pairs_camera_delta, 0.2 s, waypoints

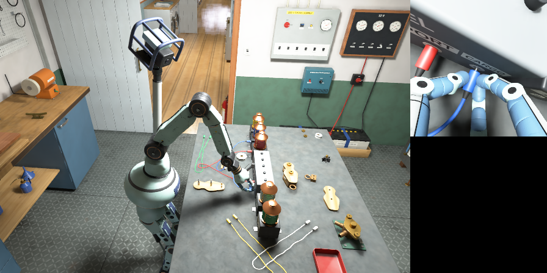R 265 305 1588, 56 74 36, -14 52 -84, 6, tips 0 -22 145, 6 1 148, -4 2 146. Base. Camera 1196, 1 -82 -57

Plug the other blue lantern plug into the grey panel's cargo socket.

position x=+3 y=+0 z=+0 rotation rx=-0.1 ry=+0.2 rz=-0.2 grip=+15 thumb thumb_x=+0 thumb_y=+19 thumb_z=-9 index index_x=-30 index_y=-14 index_z=-24 middle middle_x=+26 middle_y=-15 middle_z=-22 | base forward=+0 left=+0 turn_left=+0.0
